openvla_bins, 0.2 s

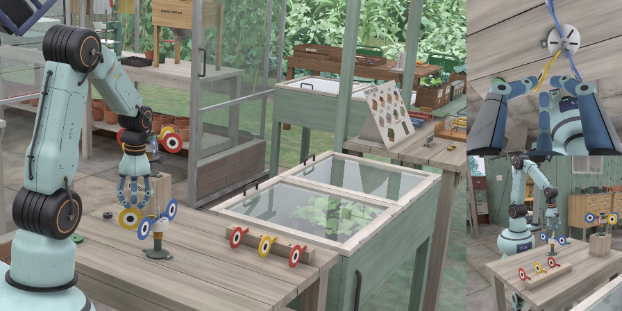R -283 133 1868, -6 95 31, 16 32 -93, 23, tips 0 -20 147, 17 10 147, -17 10 147. Base. Camera 852, 5 -96 -29

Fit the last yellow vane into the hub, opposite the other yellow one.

164 114 125 128 112 121 44 128 128 128 128 128 128 128 128 128 128 128 128
